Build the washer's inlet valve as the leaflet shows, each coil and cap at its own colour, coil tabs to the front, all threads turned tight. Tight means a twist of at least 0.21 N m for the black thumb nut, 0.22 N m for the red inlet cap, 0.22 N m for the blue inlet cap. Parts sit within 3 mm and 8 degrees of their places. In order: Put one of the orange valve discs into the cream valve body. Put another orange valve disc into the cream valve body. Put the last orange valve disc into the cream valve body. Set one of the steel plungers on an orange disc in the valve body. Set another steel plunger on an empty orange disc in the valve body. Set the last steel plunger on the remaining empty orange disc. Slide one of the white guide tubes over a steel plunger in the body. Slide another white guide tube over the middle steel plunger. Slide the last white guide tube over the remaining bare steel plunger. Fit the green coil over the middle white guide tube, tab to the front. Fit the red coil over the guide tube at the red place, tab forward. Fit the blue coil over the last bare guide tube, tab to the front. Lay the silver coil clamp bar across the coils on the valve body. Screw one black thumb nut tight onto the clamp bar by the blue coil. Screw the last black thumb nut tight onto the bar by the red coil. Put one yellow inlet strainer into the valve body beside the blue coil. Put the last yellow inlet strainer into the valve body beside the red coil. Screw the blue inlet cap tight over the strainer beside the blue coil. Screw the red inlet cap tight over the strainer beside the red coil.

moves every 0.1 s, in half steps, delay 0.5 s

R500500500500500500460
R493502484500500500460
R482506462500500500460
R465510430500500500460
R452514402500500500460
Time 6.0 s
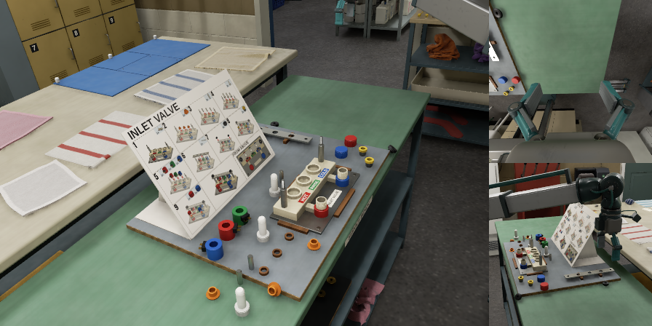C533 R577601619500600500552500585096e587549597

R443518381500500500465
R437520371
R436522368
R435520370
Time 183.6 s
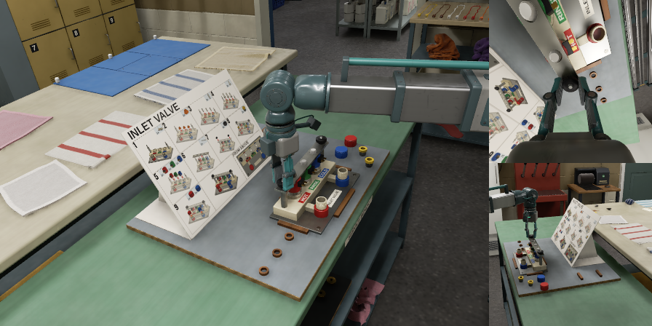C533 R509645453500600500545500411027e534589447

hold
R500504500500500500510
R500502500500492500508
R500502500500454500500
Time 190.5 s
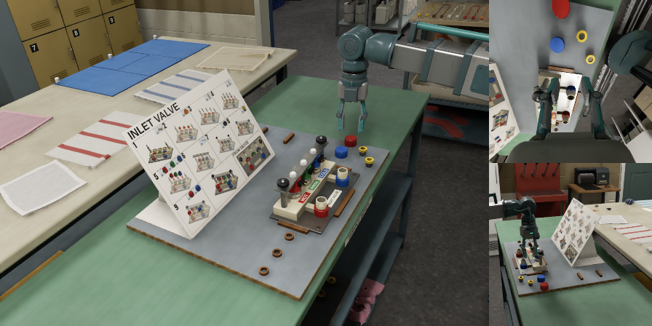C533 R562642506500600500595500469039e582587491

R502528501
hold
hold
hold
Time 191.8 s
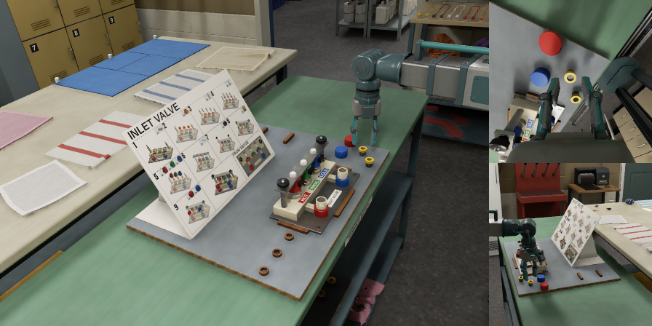C533 R573661517500600500599500489039e591602500

hold
hold
hold
R500502500500500500494
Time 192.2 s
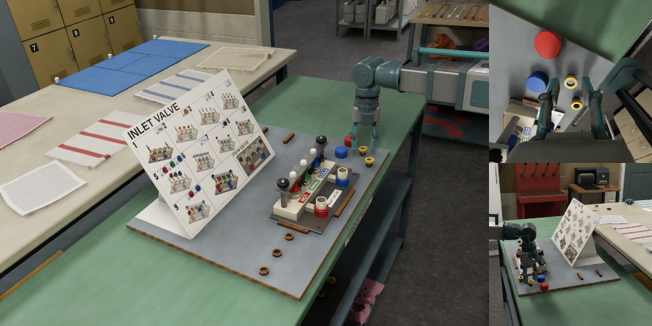C533 R573665517500600500599500489039e591606500

hold
hold
R500480500500498500500
R497460496501494498500
R488444480500478500500
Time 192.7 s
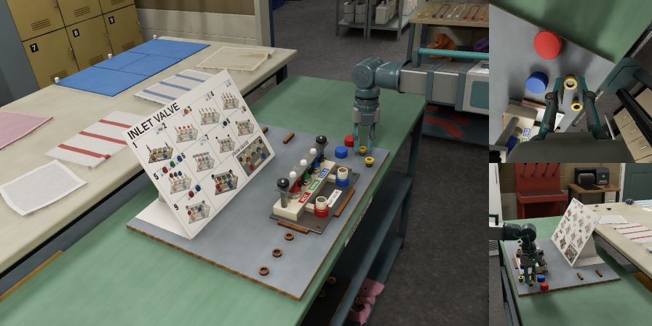C533 R573665517500600500599500489023e591606500

R477442460500460500500
R461444435500438500500
R447448414500422500500
R439450400500412500500
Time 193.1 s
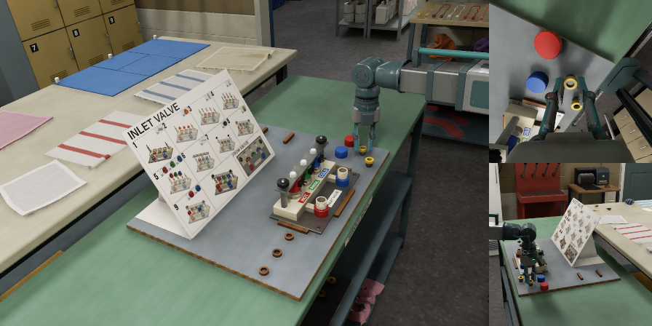C533 R573664517500600500599500489022e591606500

R439454395500410500500
R443458402500414500500
R448462409498422499500
R451468423497432501500
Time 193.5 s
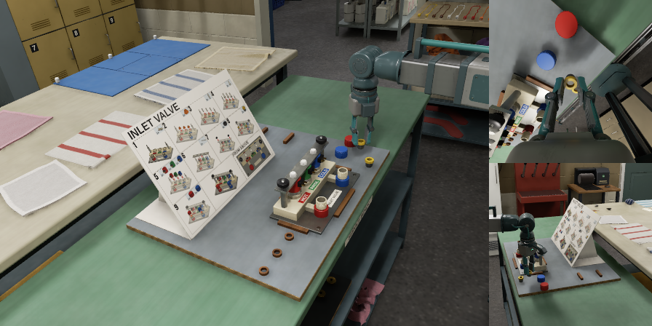C533 R568655510500600500599500513022e588598495

R459474434497442501500
R468492446499456502500
R476508457500468500500
R483528472500480500500
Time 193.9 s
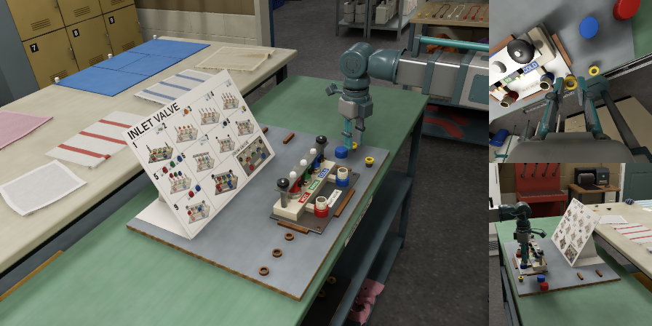C533 R559647494500600501581499559022e580592481

R492538486
R497538496
R500530500
R500518500
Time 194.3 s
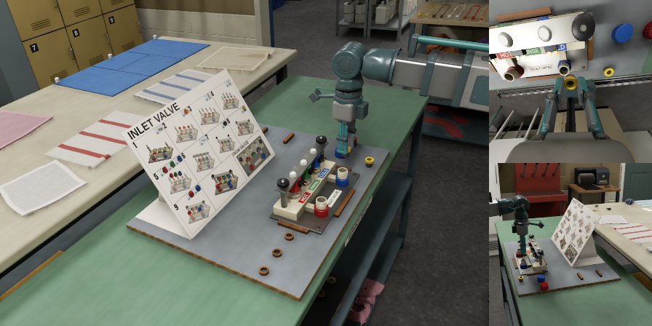C533 R552643483500600500558500581022e574588472

hold
R500504500
hold
hold
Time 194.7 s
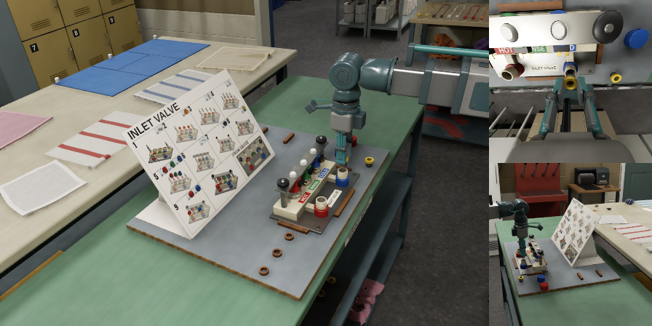C533 R551649480500600500553500585022e573592469

R500510500
R500522500
R500530500
R500532500
R500522500
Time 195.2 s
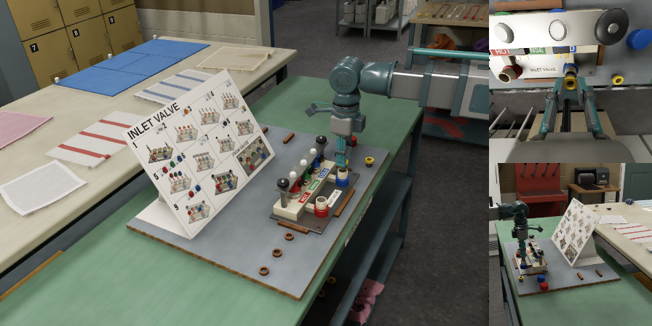C533 R551651480500600500553500585022e573594469

hold
R500504500
hold
hold
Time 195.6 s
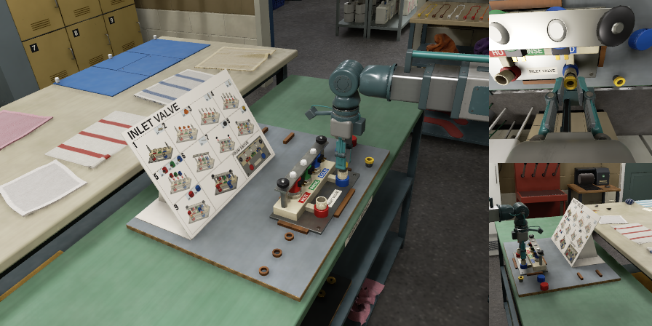C533 R551653480500600500553500585022e573597469

R500502500500500500510
hold
hold
hold
hold
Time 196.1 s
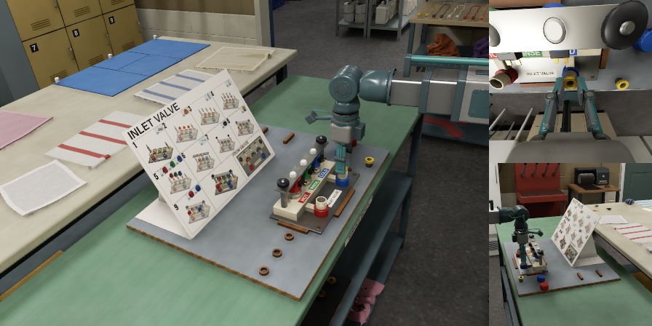C533 R551656480500600500553500585022e573599469

hold
R500478500
R503460504500500500506
R512448511
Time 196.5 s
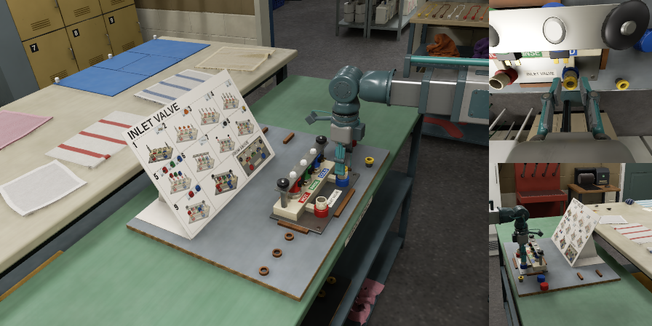C533 R551656480500600500553500585033e573599469

R526452524
R546468544
R568484563
R582500575
R587508578
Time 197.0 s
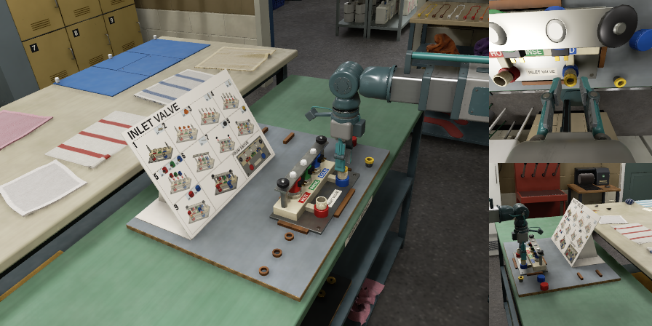C533 R551653481500600500553500585033e573597469

R579516572
R567524560
R545536543
R527548526
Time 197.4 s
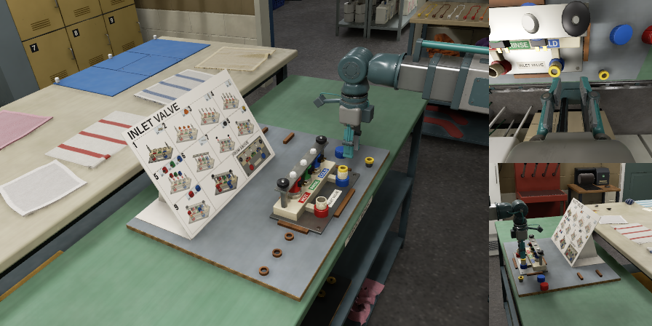C533 R558648488500600500553500585036e578592474

R514548512
R506540506
R503524502
hold
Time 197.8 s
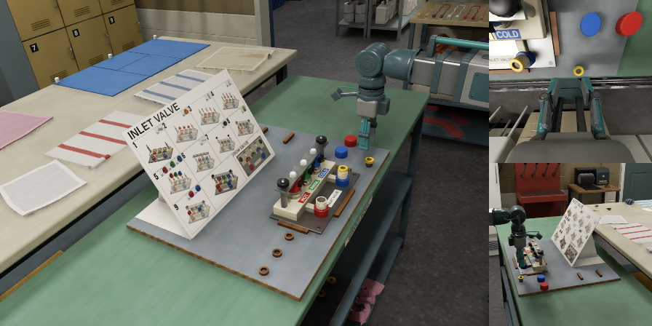C533 R571650499500600500553501585039e590593483

hold
hold
hold
R500516500
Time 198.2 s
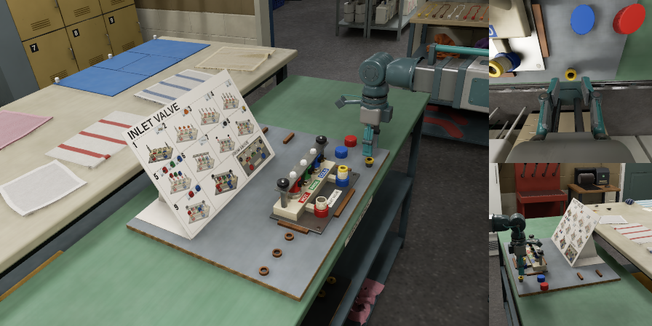C533 R574658502500600500553500585039e593599486

R500532500
R500538500
R500530500
R500520500
R500512500500500500480
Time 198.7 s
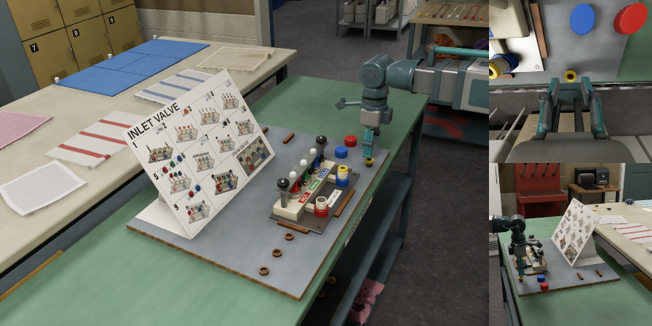C533 R574658502500600500553500585039e593601486

hold
R500504500
hold
R500502500
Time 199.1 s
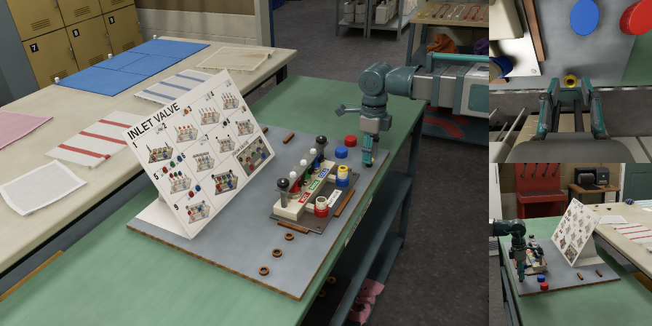C533 R574664502500600500553500585039e593605486

hold
hold
R500502500500500500494
hold
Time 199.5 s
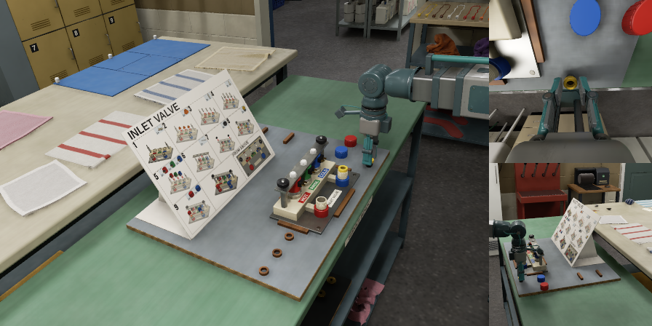C533 R574665502500600500553500585024e593606486

hold
R498478499
R494454494
R480434475
R464426455
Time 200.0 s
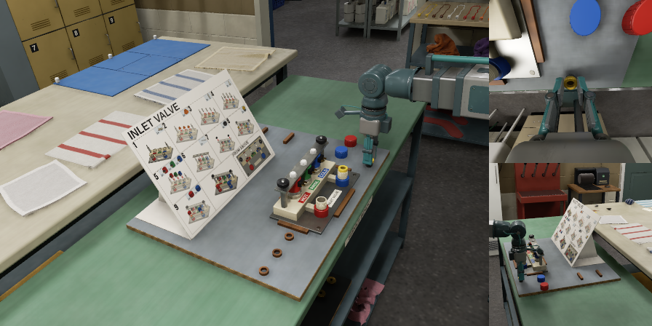C533 R574665502500600500553500585023e593606486

R443426429
R430426415
R421434403
R418442397
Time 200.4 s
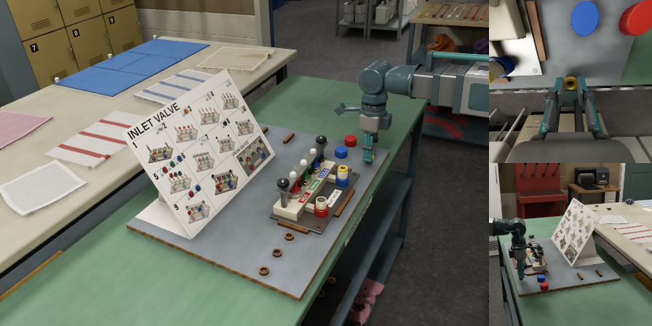C533 R573661501500600500553500585023e593604486

R413460392
R411476389
R409488388
R412494391
